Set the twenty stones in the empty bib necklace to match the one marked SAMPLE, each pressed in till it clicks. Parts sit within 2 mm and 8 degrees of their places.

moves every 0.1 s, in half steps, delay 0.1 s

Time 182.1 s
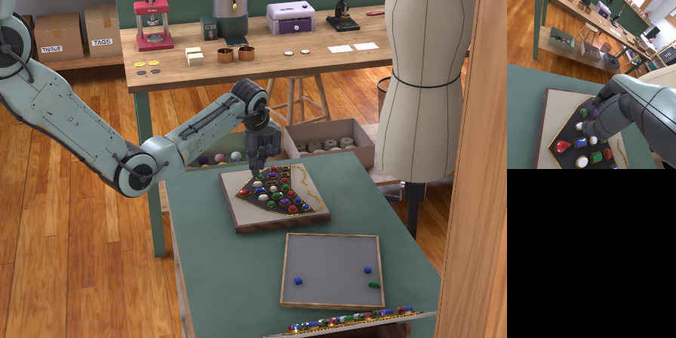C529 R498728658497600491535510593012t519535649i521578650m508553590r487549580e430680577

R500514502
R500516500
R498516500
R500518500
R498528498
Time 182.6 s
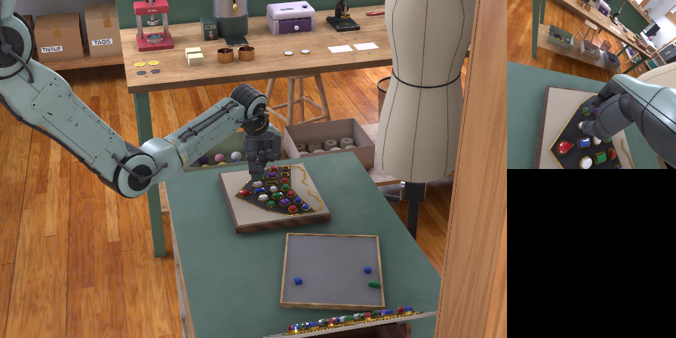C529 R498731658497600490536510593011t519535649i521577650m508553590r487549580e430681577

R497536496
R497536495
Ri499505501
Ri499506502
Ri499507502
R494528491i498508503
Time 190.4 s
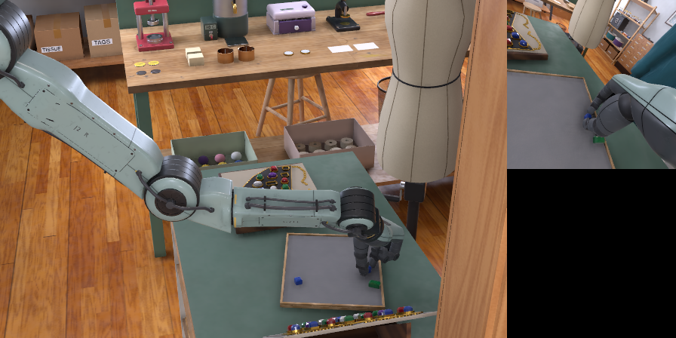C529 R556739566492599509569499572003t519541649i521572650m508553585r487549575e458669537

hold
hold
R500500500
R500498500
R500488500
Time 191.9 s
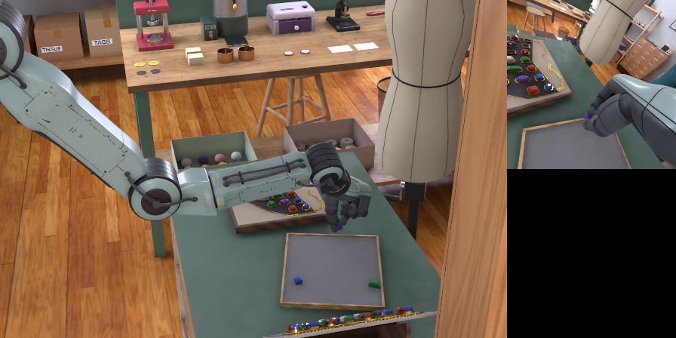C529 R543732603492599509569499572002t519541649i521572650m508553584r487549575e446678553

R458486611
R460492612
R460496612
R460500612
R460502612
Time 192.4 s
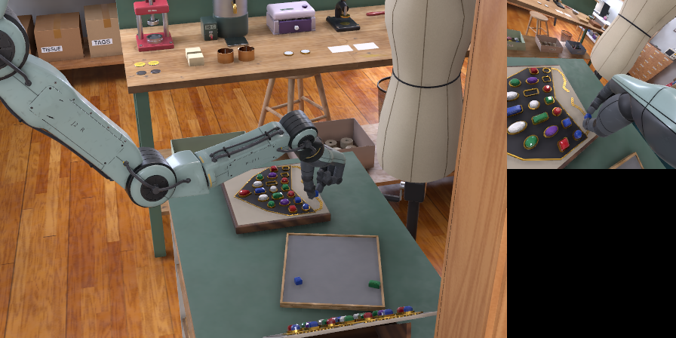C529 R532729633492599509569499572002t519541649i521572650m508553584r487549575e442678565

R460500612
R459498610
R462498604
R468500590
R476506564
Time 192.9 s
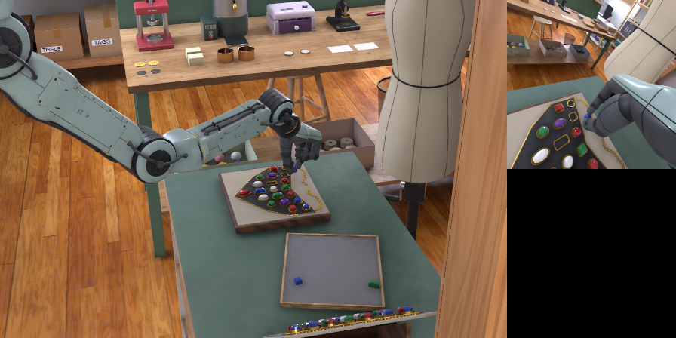C529 R521729664492599509569499572002t519541649i521572650m508553584r487549575e440673580

R484510542
R494506520
hold
hold
hold
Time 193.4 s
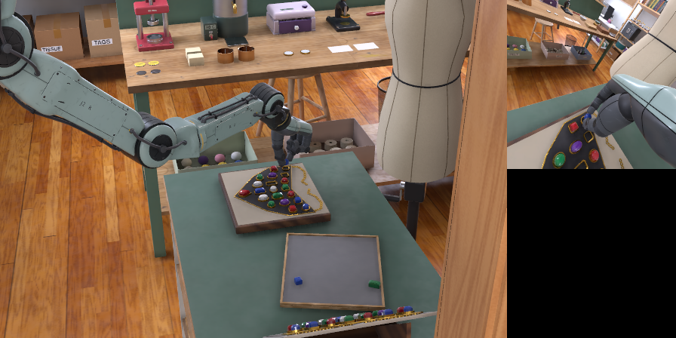C529 R517731675492599509569499572002t519541649i521572650m508553584r487549575e440669587

R500508498t501503499r500501499
R502516500
R502516500
R500510500
R500506500
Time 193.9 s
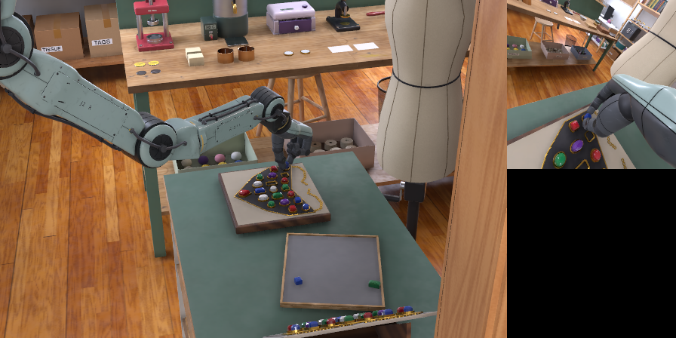C529 R517733674492599509569499572002t520541648i521572650m508553584r487550574e441669587

R500506500
hold
hold
R500502500t501502500i500499500
R500504500t500501500
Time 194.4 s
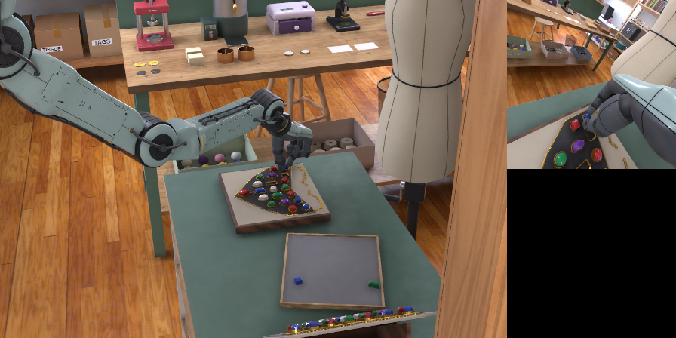C529 R517734674492599509569499572002t520541648i521571650m508553584r487550574e441669587

Rt500499500i500501500
R500500500
R500494500t500499500i500501500
R500488500t500499500i500501500
R500480500t500497500i499503500
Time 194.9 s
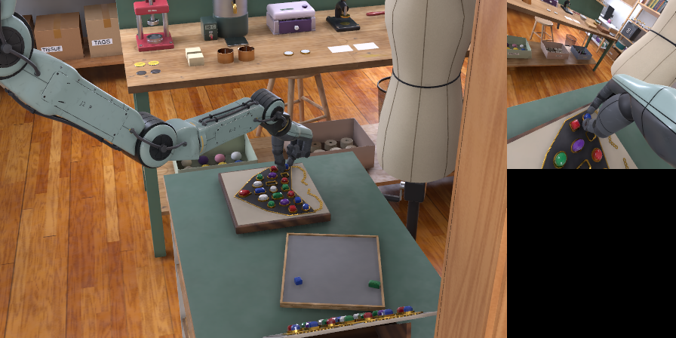C529 R517734674492599509569499572004t520539649i521572650m508553584r487550574e440669587

R498476498498498500500t500496500i499504500m500500502r500499502
R485482489482498500500i499504500m500500503r500499503
R478488480467498497500r500499504
R485498485475498497500t500499500i500502500m500500503r500500503
R493508495r500500502
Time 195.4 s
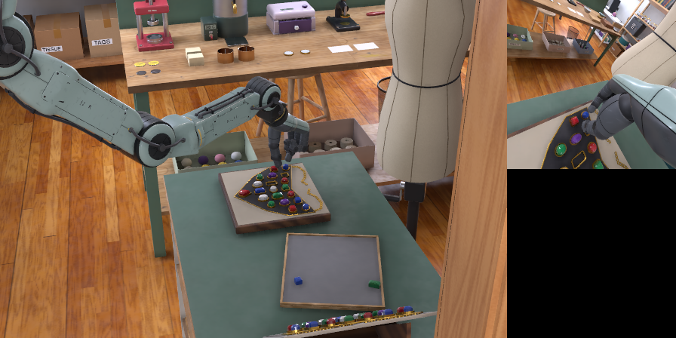C529 R515730671494600497568507573010t520535649i521577650m508553587r487549577e439669588

R500516498496500501500
R502518500m499500501r500500501
R500526498
R497532496i499503501m500500501
R497532495i499505502
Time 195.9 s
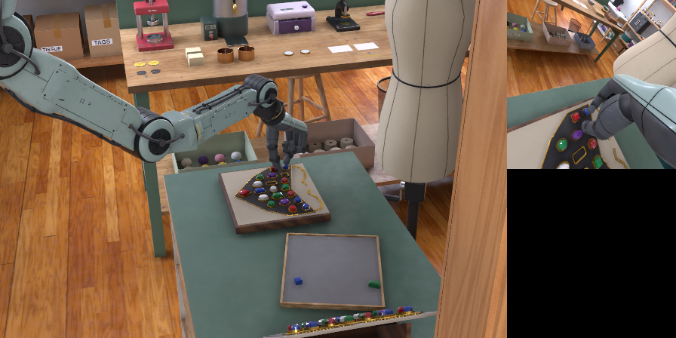C529 R514731671495600493568509573009t519535649i521574649m508552589r487549580e439668590

hold
Ri498508502
Ri498509503
R494528493i498511503
R494514493i498512503
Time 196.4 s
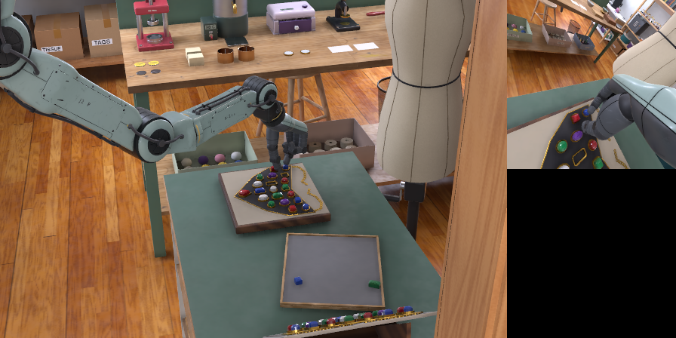C529 R514731672495600494568507573008t519535649i521572649m508552590r487549580e439668590

R496500493i498512502
R499484496i498511502
R499472496
R489474486500496502500i500498500
R478488472500490500500i501494498
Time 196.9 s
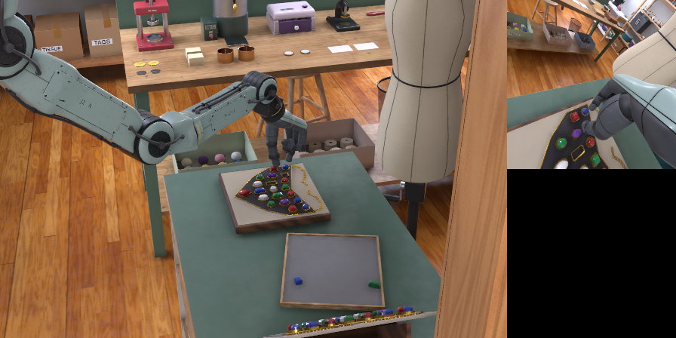C529 R514728671494600492568510573015t519535649i519585652m508553590r487549580e439669589

R467498460500486500500i501493498
R462502457498486502500
R470506465498488502500
R483510479500492500500
R492512489
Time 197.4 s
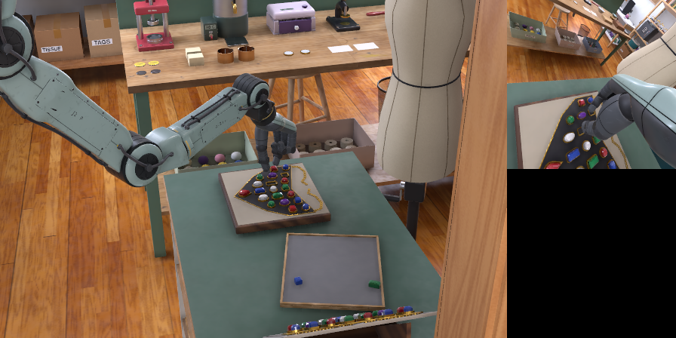C529 R506727661495600492560510580012t519535649i520578650m508552590r487549580e432678581

R497514496
R500514500
R500514500
R500516500
R500520500
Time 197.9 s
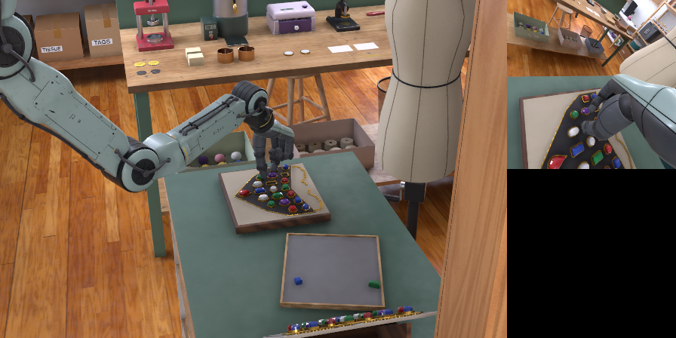C529 R505730660495600492559510580012t519535649i520578650m508552590r487549580e431679579

R500526498
R497534496
R495534495
R495534495i499505502
Ri499506503
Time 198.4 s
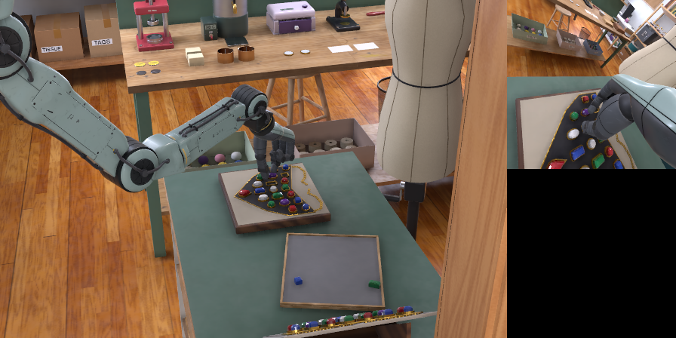C529 R506731661497600494559507581009t519535649i521574648m508552590r487549580e431679579

Ri499508503
R493530493i498509503
R493518493i498510503
R494502493i498511503
R497488496
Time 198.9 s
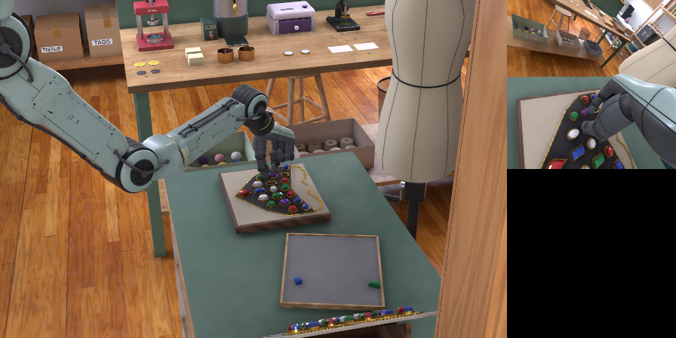C529 R505731660496600494559507581010t519535649i521575650m508552590r487549580e431679579

R501474504496502503500i499508501
R501474524498518502500i500500499
R501486543498534500500i501495498
R499500543498534500500
R501506536500526498500
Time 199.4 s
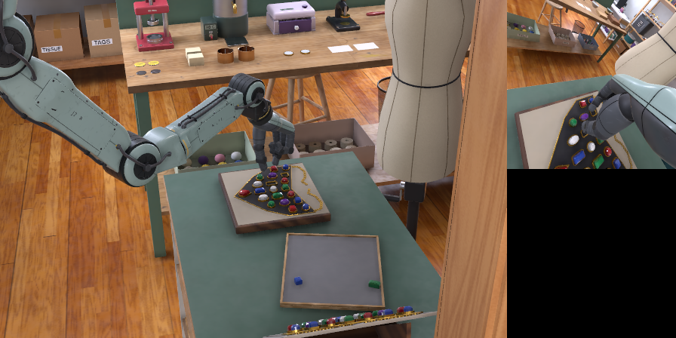C529 R505727664493599492569510572013t519535649i520581651m508553590r487549580e432677583

R500512518500514498500i500499500
R499512506i500499500
R500514498
R500514498
R500518500
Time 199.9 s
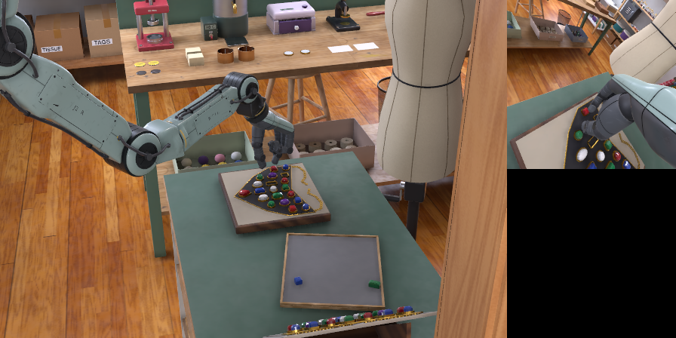C529 R505729669493599493577510563012t519535649i521578650m508553590r487549580e431674587

R500520500
R498526498
R495534497
R495536497i499504501
Ri499506502
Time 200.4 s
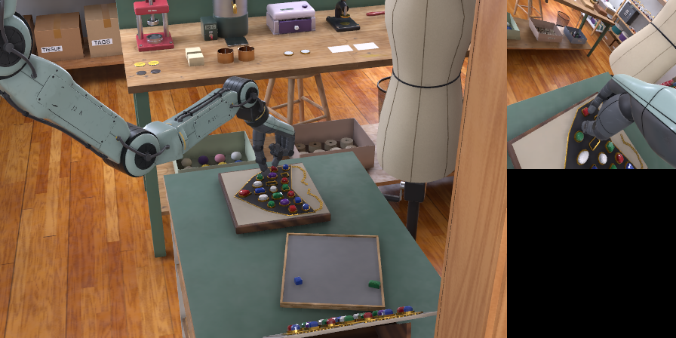C529 R506731670495600495577507563009t519535649i521574649m508552590r487549580e431674587

R493534495495500505500i499507502
Ri499509503
R491530496t500502500i499507502
R491518496t500503499i499504501
R493502495t501511497i501495499m500500497r500500498
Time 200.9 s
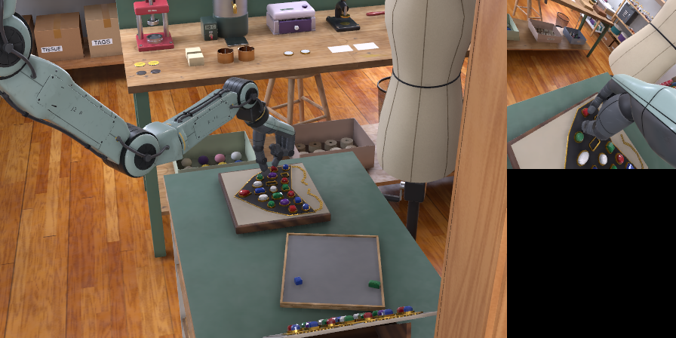C529 R506731670495600495578507563009t520535649i521574649m508553590r487549580e431675587

R495486497t501518495i502486496m500499496r500500496
R499472494t502523492i504477492
R502470471500504502500t502516494i503485494m500500496r500500496
R506484440502508502500t499487504i498512504m500500503r500500503
R510496410504510499500t499486504m500500503
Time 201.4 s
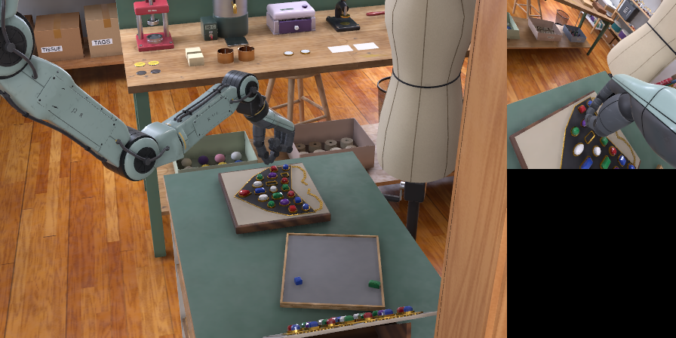C529 R505726665492600494579510561000t521550645i523564646m508552585r487549575e431676585

R514500389504512499500m500500503
R512502381504514501500m500501502
R512502381504514501500r500500501
R512502381504514499500
R512502381504514499500
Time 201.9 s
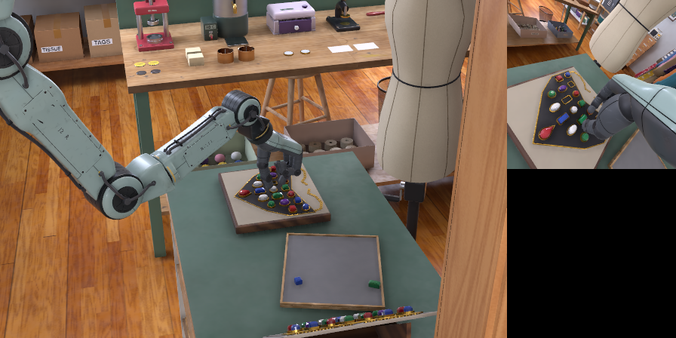C529 R509726635493600500585506552009t519537648i521576650m508553589r487549580e424687567

R512502381504514499500
R515502383504514499500
R515502383502514500500
R513500383502512500500
R513502383504512499500
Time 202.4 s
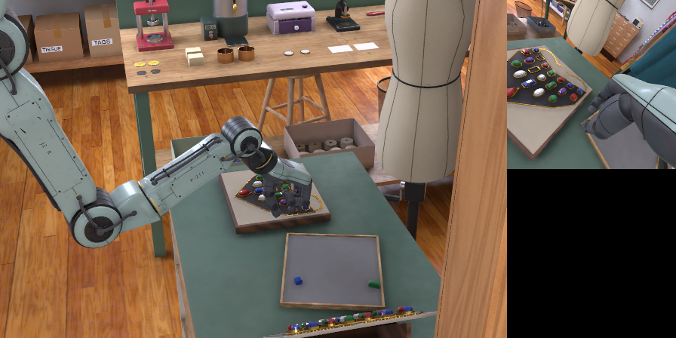C529 R513726603495600506592503540009t519536649i521576650m508553590r487549580e415693552

R512504381504514499500
R512506381504514499500
R511510385504514497500
R512520398502512498500
R508528412502510500500
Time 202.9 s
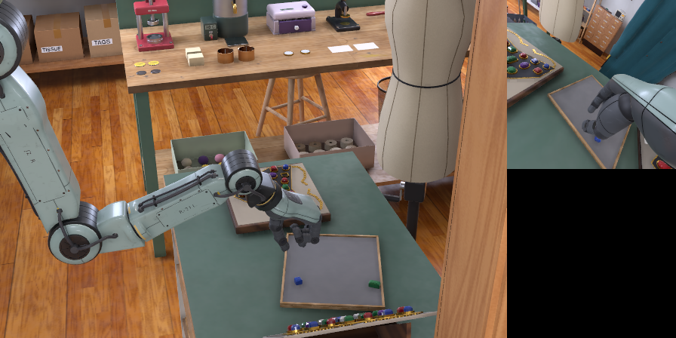C529 R516728571497599511596499528009t519536649i521576650m508553590r487549580e409695542

R507530437500508500500
R504526460500506498500
R501514484
R499506496
hold
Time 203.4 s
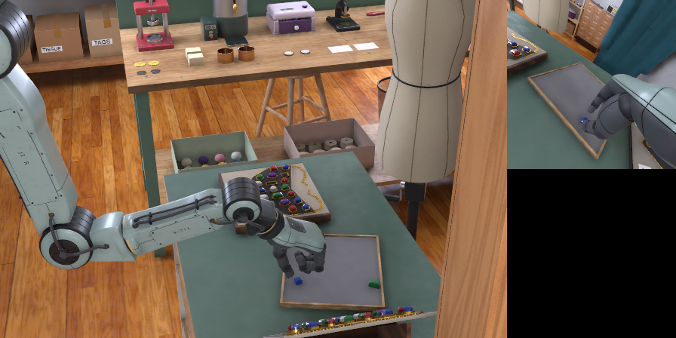C529 R518734558499599513597498523009t519536649i521576650m508553590r487549580e406696539

hold
R500508502500504500500
R498516500500508500500
R498520500500506500500
R500518500
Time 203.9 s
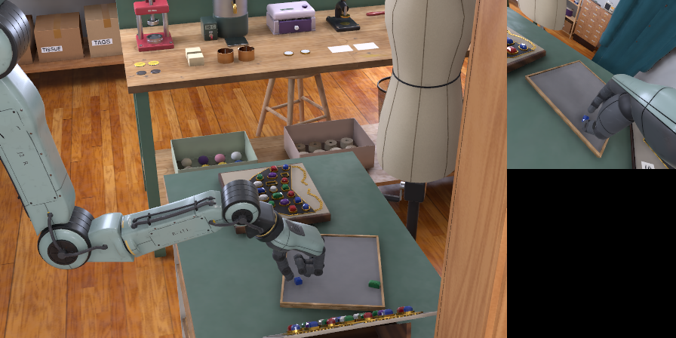C529 R518737558499599513598498520009t519536649i521576650m508553590r487549580e405696539

R500516500
R500514500
R500508500
hold
hold
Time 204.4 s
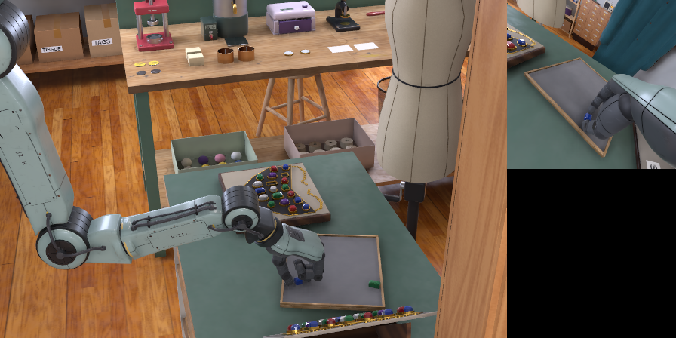C529 R518739558499599513598498520009t520536648i521576650m508553590r487549580e405696539

Rt500501500i500499500
Rt500504500i500495500
hold
Rt500505500
Rt500502500
Rt500503499i500497499m500500498r500500498
Rt500503499i500496499m500500496r500500497
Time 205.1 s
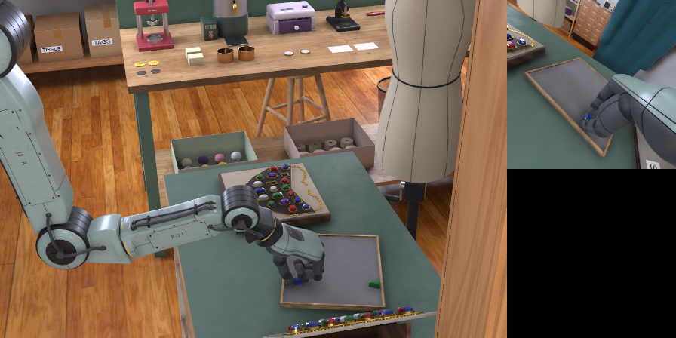C529 R518739558499599512598498519004t519539649i521572650m508553590r487549580e405696539

R500502500r500500496
R500498500m500500497
R500494500m500500498r500500498
R500490500t500503499
R500492500
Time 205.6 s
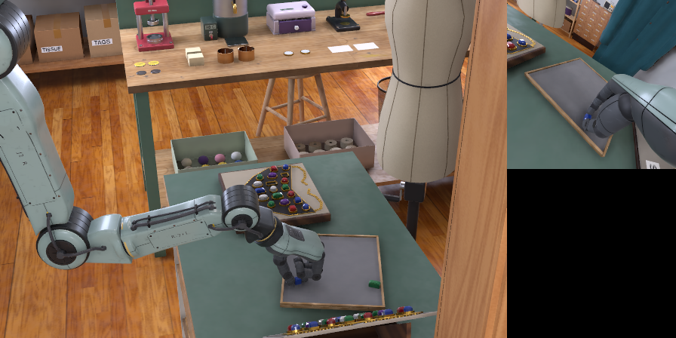C529 R518739558499599512598498520003t519539649i521570650m508553585r487549576e404696539

hold
hold
hold
R500488500
R499476504
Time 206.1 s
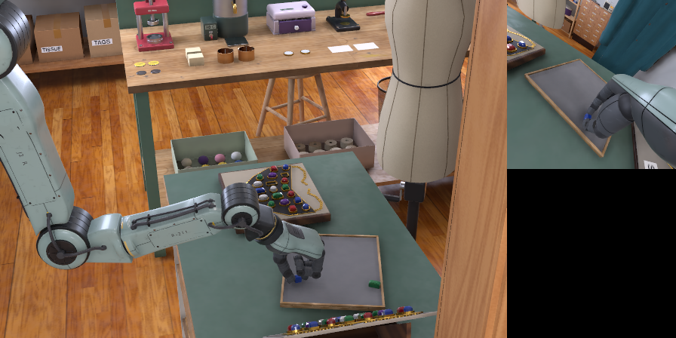C529 R518738558499599513598498520003t519539648i521570650m508553585r487549575e405696539

R501464526500490500500
R501458555500478500500
R502462589498466500500
R500472616500456502500
R500480631500450502500
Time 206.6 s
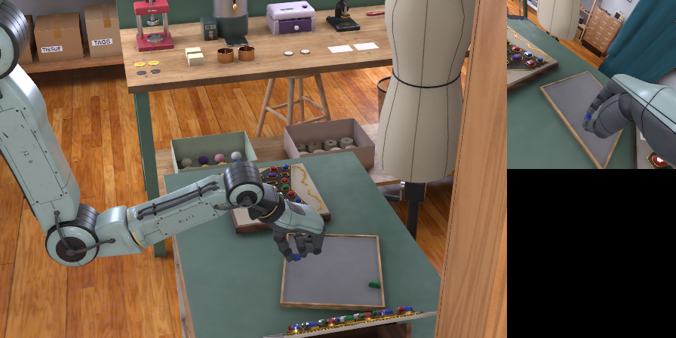C529 R518729570498599511594498534003t519539648i521570650m508553585r487549575e410695541

R500486631500448500500
R500480629502450500500
R500470627502450502500
R498466629502450502500
R500466629502450500500
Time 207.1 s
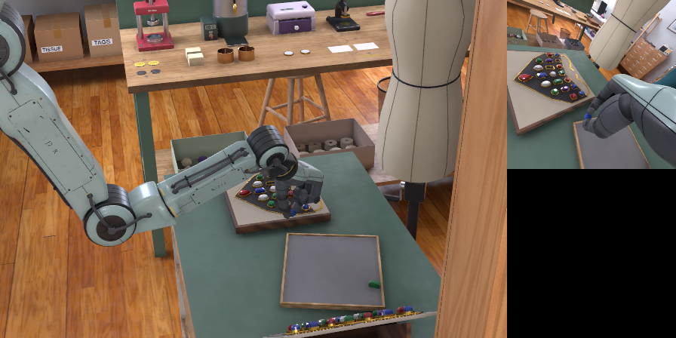C529 R517723605492599508567500574003t519539648i521570650m508553585r487549575e426690551

R500468629502452500500
R500466627502452502500
R498468619502454502500
R498470611502458500500
R500474598502462500500
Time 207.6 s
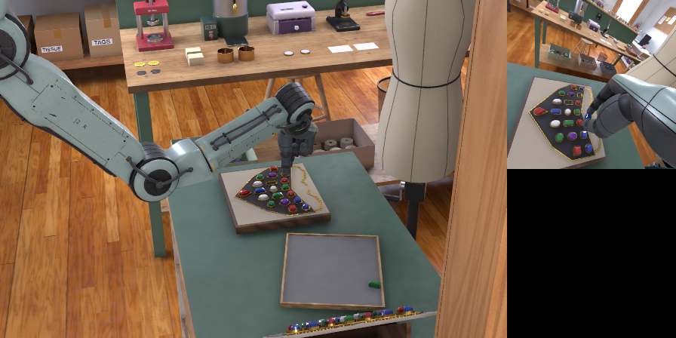C529 R516714640488599503527500596003t519539648i521570650m508553585r487549575e445675568

R501478582502468500500
R500480571504474499500
R500482561502478500500
R500486551502480500500
R501492533502488500500
